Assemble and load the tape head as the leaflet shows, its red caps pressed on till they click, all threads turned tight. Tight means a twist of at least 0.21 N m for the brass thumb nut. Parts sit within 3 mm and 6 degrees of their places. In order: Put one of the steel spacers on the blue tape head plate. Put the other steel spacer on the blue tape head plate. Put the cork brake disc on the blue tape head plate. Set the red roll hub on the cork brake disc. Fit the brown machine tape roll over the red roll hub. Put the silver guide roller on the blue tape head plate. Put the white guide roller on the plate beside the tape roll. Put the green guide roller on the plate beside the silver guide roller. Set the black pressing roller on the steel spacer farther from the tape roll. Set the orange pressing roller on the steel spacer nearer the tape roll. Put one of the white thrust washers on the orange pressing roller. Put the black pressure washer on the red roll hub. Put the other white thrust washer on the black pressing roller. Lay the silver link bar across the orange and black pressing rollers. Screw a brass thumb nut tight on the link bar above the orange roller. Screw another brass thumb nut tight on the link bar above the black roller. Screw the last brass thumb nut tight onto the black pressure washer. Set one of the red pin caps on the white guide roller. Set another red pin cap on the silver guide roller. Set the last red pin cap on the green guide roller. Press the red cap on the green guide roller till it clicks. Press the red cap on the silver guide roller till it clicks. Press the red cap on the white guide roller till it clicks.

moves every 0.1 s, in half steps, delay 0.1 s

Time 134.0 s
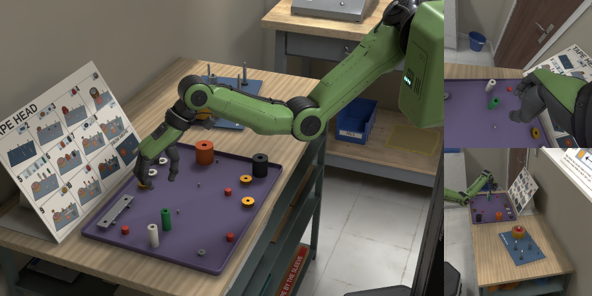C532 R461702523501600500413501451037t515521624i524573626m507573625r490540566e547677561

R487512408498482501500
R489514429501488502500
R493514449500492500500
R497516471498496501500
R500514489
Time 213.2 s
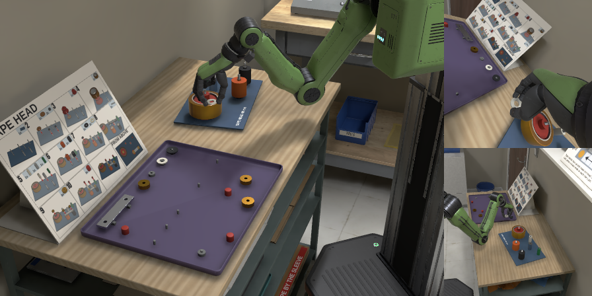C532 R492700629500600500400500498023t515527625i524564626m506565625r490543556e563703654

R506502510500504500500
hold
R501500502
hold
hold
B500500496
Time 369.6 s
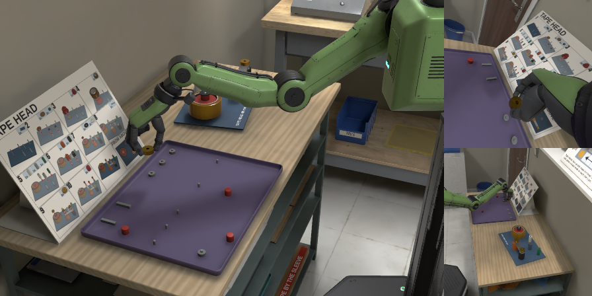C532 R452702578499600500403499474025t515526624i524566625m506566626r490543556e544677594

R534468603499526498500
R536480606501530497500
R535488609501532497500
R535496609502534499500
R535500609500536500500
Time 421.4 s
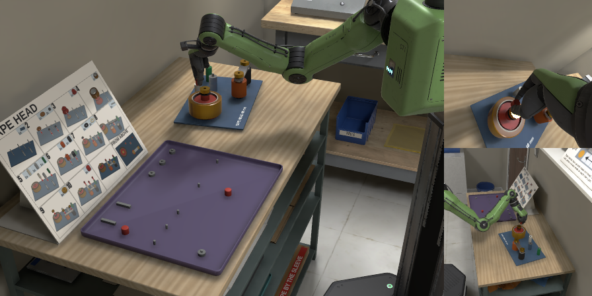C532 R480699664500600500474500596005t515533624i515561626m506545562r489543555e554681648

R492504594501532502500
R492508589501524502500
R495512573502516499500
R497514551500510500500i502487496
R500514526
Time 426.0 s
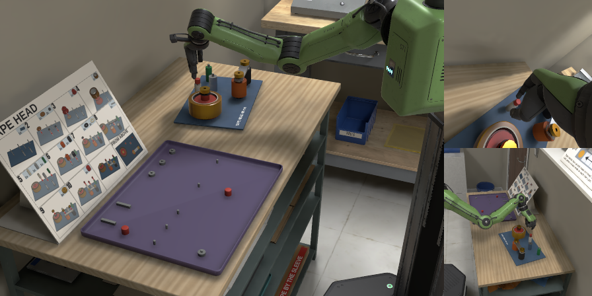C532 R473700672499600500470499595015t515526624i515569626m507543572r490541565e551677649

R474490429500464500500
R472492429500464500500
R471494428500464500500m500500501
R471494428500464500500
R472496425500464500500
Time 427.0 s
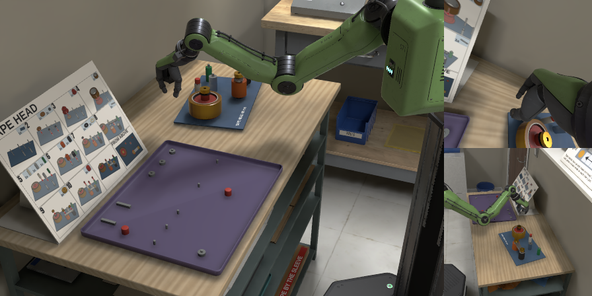C532 R458698634500600500418500558015t515526624i515568626m507543574r490540566e544684629

R466500410500464500500
R466500408500464500500
R467500406500464500500
R465500402500464500500
R462500399500464500500
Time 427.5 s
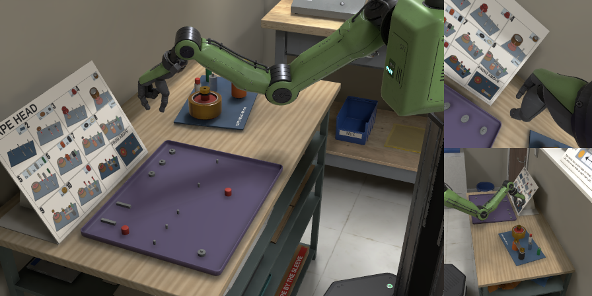C532 R448698607500600500403500523015t515526624i515568626m507543574r490540566e538682613

R461502397498466501500
R463502396499468503500
R465502400501468502500
R469502411500474500500
R474502424500480500500
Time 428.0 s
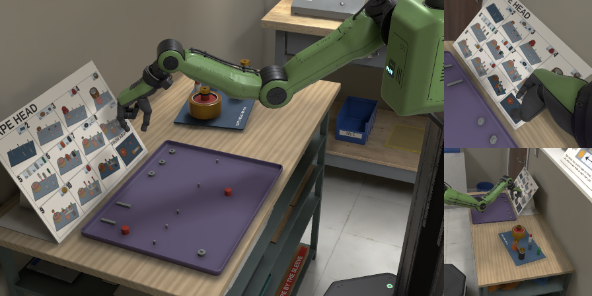C532 R439698583500600500400500497015t515526624i515568626m507543574r490540566e531674597

R480502444498484501500
R486502458499490503500
R492502473500494500500
R496502484500496500500
R497502493
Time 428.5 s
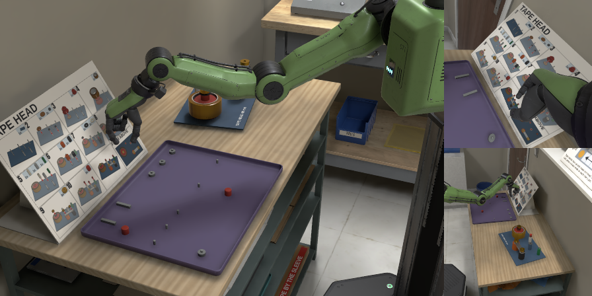C532 R436699573500600500401500488015t515526624i515568626m507543574r490540566e529669592

hold
hold
hold
B500500504
B500500517
R501500497 B500500536
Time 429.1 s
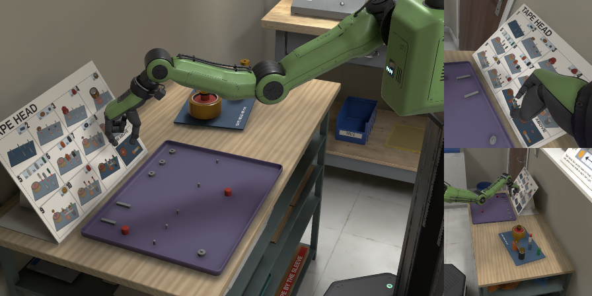C532 R435699567500600500401500485015t515526624i515568626m507543574r490540566e529669590

B500500553
R500500494 B500500562
B500500564
B500500558
R501498502500500500500 B500500546
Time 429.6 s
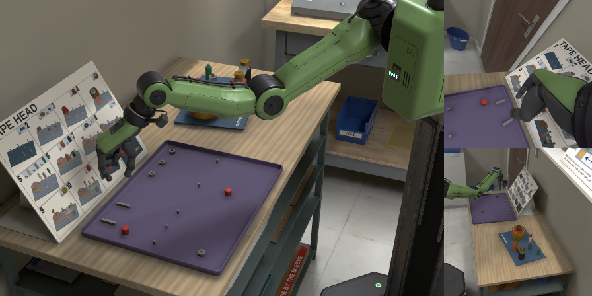C532 R440699524500600500407500463015t515526624i515568626m507543574r490540566e526669567

R501498502 B500500530
R500500504
hold
hold
R500498500
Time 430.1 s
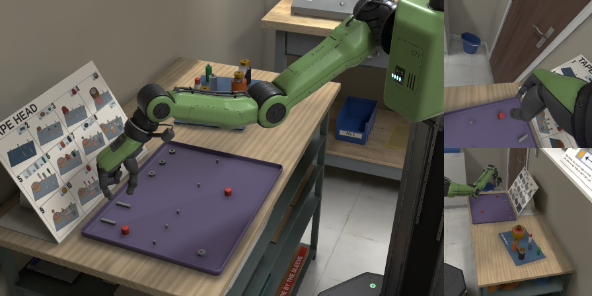C532 R441699518500600500408500460015t515526624i515568626m507543574r490540566e526669562

R501498497500500500500
hold
R500500500
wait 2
R500502500
R499508503
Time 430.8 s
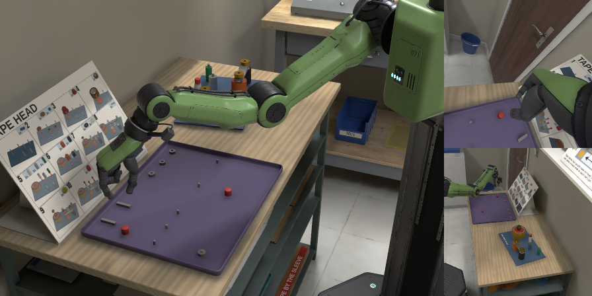C532 R441699518500600500408500460015t515526624i515568626m507543574r490540566e526669562

R500518504
R500530504500502500500
R500542504
R500552504
R499552503
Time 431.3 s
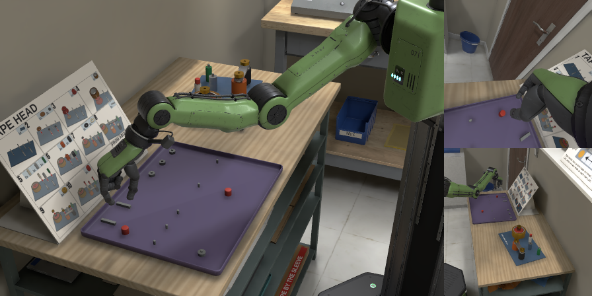C532 R441707519500600500408500461015t515526624i515568626m507543574r490540566e527672563

R501544502
R500532500
R500520500
R500510500
R502506499
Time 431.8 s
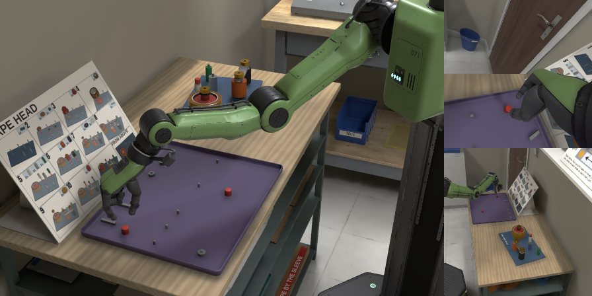C532 R441716519500600500408500461015t515526624i515568626m507543574r490540566e528673564

hold
hold
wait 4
R498508501
R498520501
R498532501
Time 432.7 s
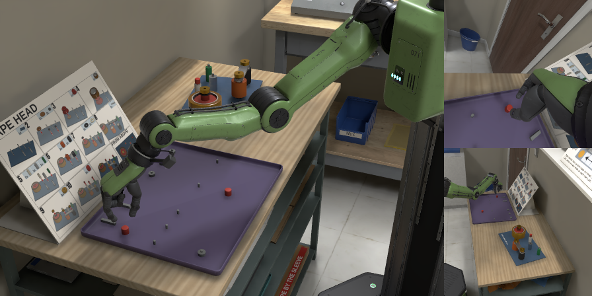C532 R441718519500600500408500461015t515526624i515568626m507543574r490540566e528673564

R500538500
R500534500
R500524500
R500512500
R500506500
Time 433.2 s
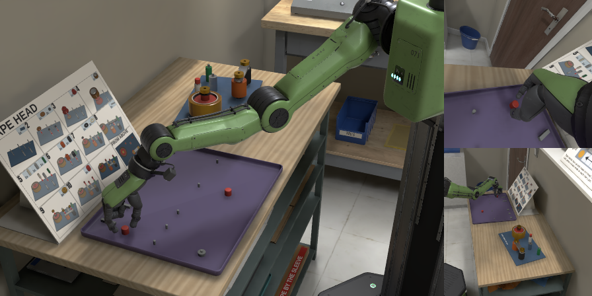C532 R440726520500600500408500461015t515526624i515568626m507543574r490540566e527673564

hold
hold
hold
Rt500505500i500494500
hold
Ri500494500
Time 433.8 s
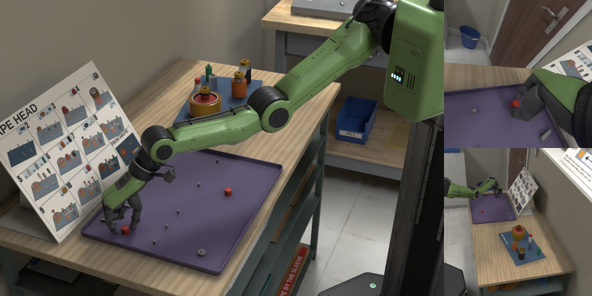C532 R440726520500600500408500461009t515529624i515564626m507543574r490540566e527673564

Rt501504500i501494500
Rt500504500i501494500
Rt501500500i500498499
Rt501504499i501494498m500500499r500500499
Rt501509497i502490496m500500497r500500497
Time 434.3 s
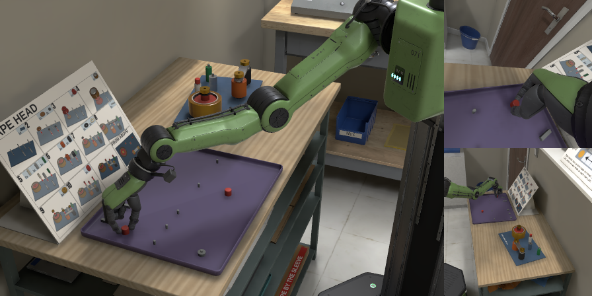C532 R440726520500600500408500461006t515530625i516560626m507543574r490540566e527673564

Rt501512496i502489496
Rm500500497r500500497
Rt501512497m500500497r500500497
Rm500500497
Rm500500497r500500497
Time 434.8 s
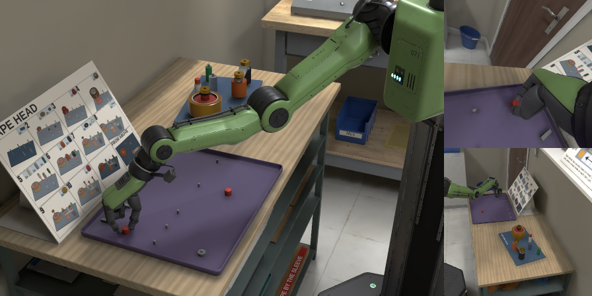C532 R441726520500600500408500461005t515532624i516559625m507544569r490540561e527673564

hold
Rm500500497r500501497
R500494500
R500482500i501489497m500500497r500501498
R500466500
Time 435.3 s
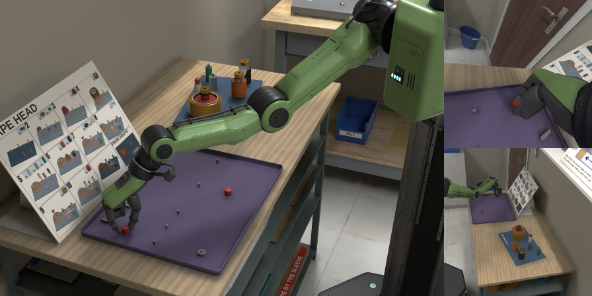C532 R440724520500600500408500461005t515532624i516560625m507544565r490541557e528673564

R500450500
R501436514500504500500m500501498r500501499
R502426538500510500500
R504428563500516500500
R505438584502522499500
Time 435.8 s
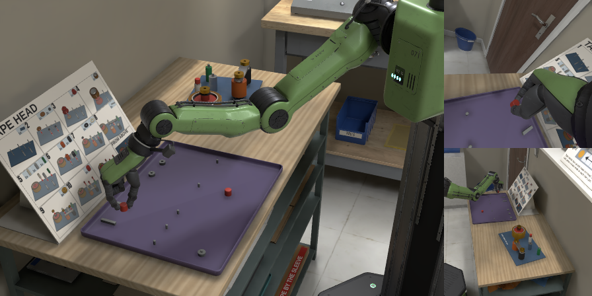C532 R441708527499600500405499468005t515532624i516560626m507545563r490542556e528676568

R506452597501526497500
R505464604501532497500
R504472608500534500500
R506480612500536500500
R505488610502536499500
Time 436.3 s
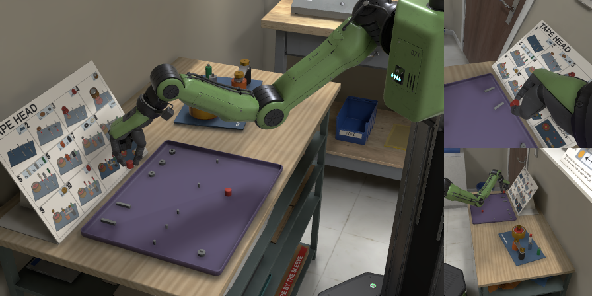C532 R443698555500600500400500496005t515532624i516560626m507545562r490542556e527682584

R503494606502536499500
R505496604500538500500
R506498601500538500500
R507500598502538499500
R505500595502536499500
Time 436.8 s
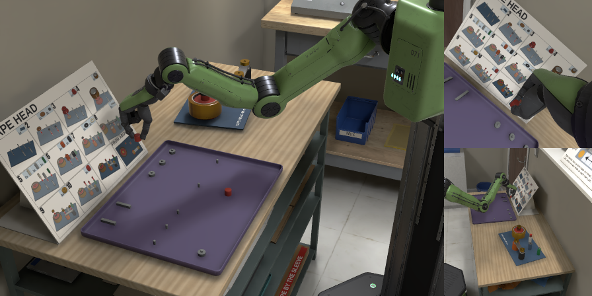C532 R444697582500600500405500531005t515532624i516560626m507545562r490542556e528683601

R504500591502538499500
R505500588500538500500
R507502588502538499500
R506502586502538499500
R505500584500538500500
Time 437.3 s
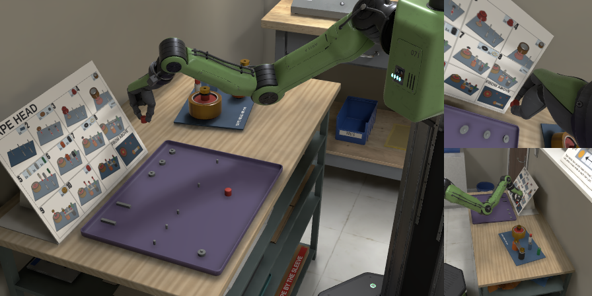C532 R445697606500600500421500562005t515532624i516560626m507545562r490542556e529680614

R505500582500536500500
R507502581502536499500
R505502578502534499500
R506502569500530500500
R504502552500524500500
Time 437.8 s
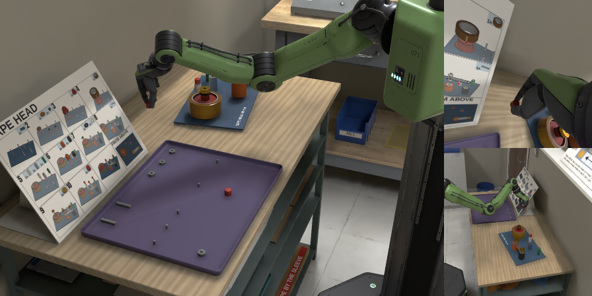C532 R447698628500600500447500585005t515532624i516560626m507545562r490542556e528675623

R503504535500516500500
R503502523500510500500
R503502512
hold
R503500501500500500500
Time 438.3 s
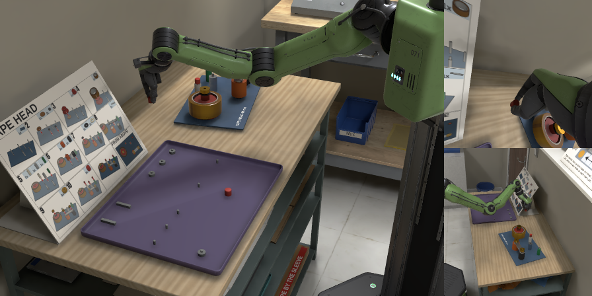C532 R447698632500600500453500588005t515532624i516560626m507545562r490542556e528674625

hold
hold
B500500496
B500500485
R500500500 B500500468
R501500502500500500500 B500500452
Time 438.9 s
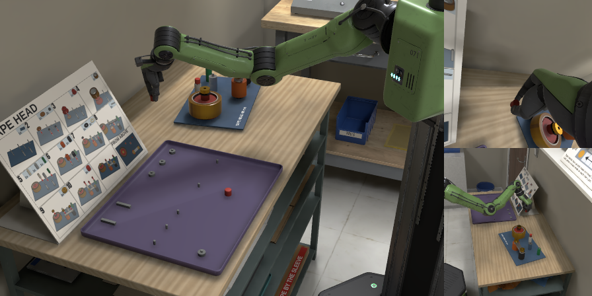C532 R450698640500600500457500590005t515532624i516560626m507545562r490542556e531674629

R501500504 B500500441
B500500433
R501498502 B500500430
B500500431
B500500438
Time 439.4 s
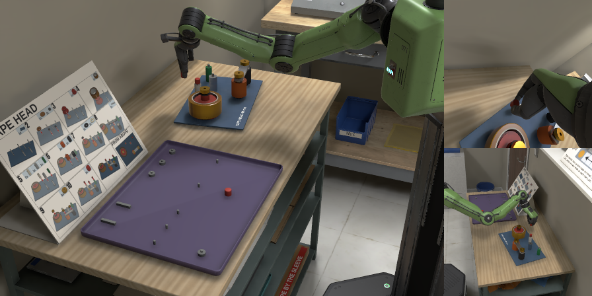C532 R474698682501600500480500598005t515532624i516560626m507545562r490542556e549674651

R499500498 B500500447
B500500460
B500500476
R499500496
R498500494
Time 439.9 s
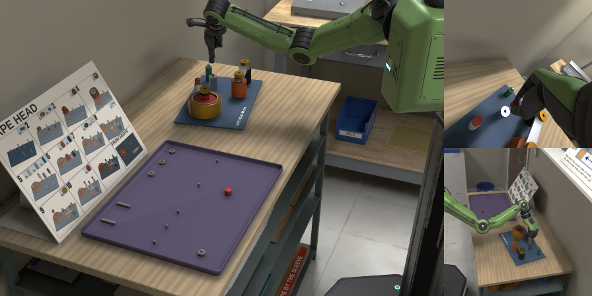C532 R490699700500600500493500600005t515532624i516560626m507545562r490542556e561674661

hold
hold
hold
R503506503500502500500
R505514502500504500500
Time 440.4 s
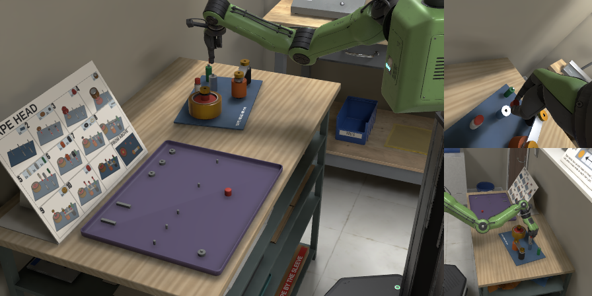C532 R490699700500600500493500600005t515532624i516560626m507545562r490542556e561674660

R503518503
R503518501
R502514499
R500510500
R500506500
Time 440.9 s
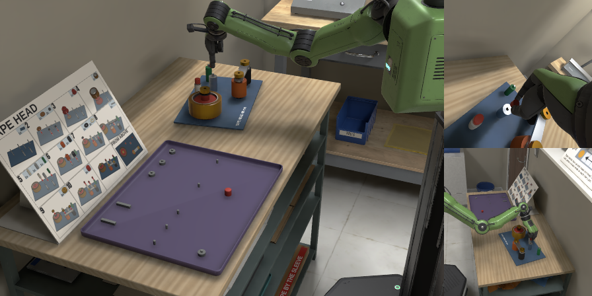C532 R490703700500600500494500600005t515532624i516560626m507545562r490542556e562675660

hold
hold
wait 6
R502508499
R501514497501500502500
R501518497
